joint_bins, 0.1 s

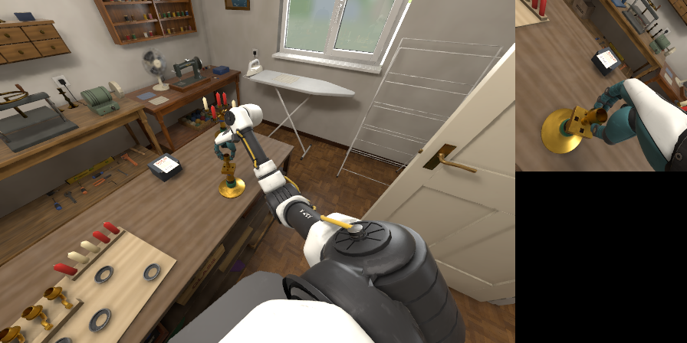R joints 40 19 87 41 -97 -31, 578 -287 210, 0 0 -100, 78 62 0, 24, tips 14 27 124, 24 66 126, 6 66 125, -10 40 64, -22 39 57. Torso joints 442. Base. Head -37 46. Camera 55 -53 696, 55 -42 -72, -61 -79 0

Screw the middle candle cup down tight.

124 119 135 99 131 155 25 128 128 128 128 128 128 128 128 128 128 128 128 128 128 128 128 128 128 128 128 128
